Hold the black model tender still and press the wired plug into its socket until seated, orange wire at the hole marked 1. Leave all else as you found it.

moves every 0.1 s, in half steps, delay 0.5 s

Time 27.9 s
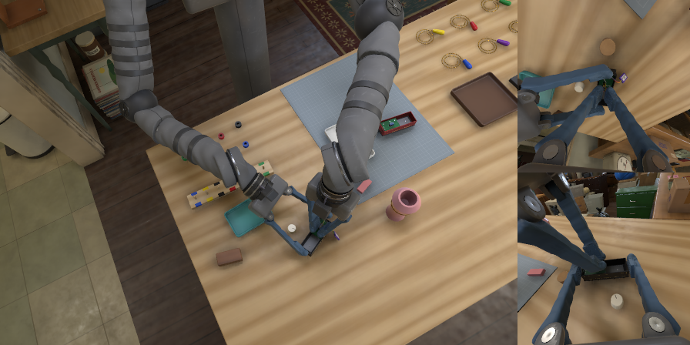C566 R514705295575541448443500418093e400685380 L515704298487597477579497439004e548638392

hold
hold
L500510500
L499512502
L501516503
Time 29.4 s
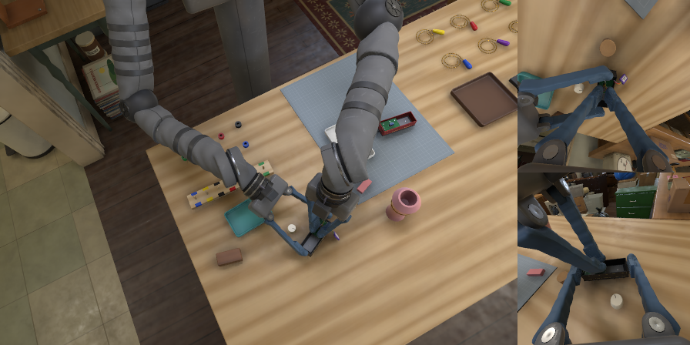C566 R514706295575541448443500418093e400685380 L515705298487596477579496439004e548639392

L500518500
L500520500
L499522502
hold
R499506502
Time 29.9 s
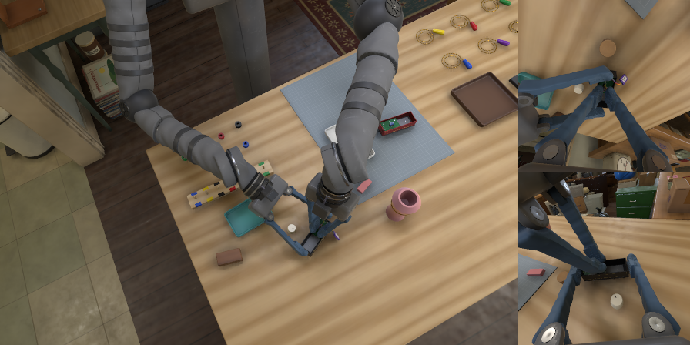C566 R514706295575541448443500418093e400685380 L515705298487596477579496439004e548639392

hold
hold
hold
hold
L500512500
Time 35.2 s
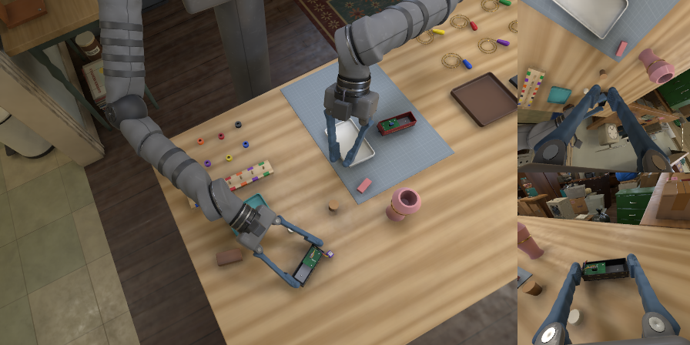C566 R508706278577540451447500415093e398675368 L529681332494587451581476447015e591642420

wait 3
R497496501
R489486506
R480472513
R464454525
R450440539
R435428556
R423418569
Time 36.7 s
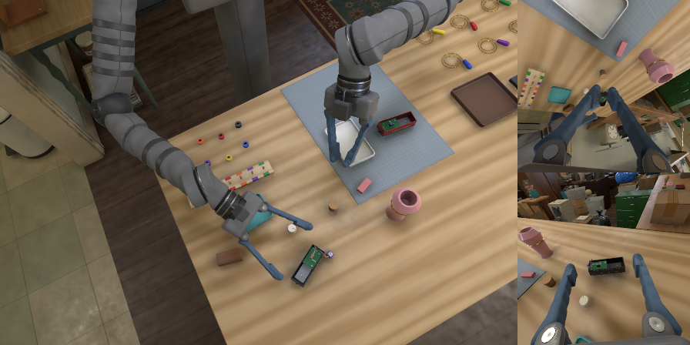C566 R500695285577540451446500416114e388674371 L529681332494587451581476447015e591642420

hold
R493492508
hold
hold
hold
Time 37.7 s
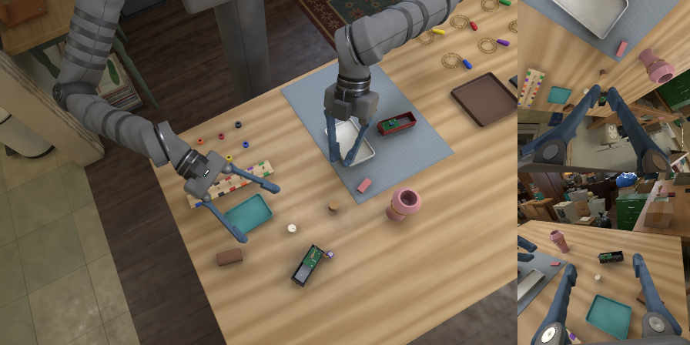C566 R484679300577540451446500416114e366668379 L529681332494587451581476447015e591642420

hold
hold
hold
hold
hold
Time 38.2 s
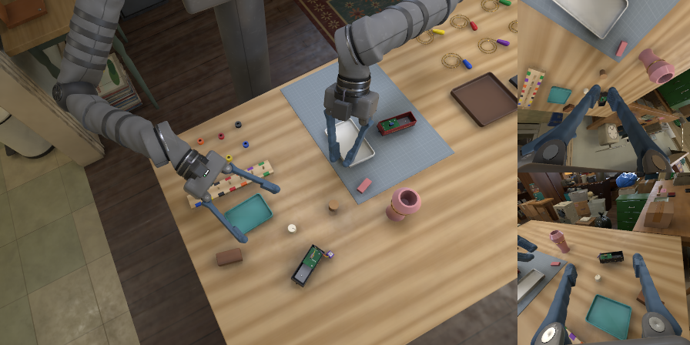C566 R484679300577540451447500415114e366668379 L529681332494587451581476447015e591642420

done
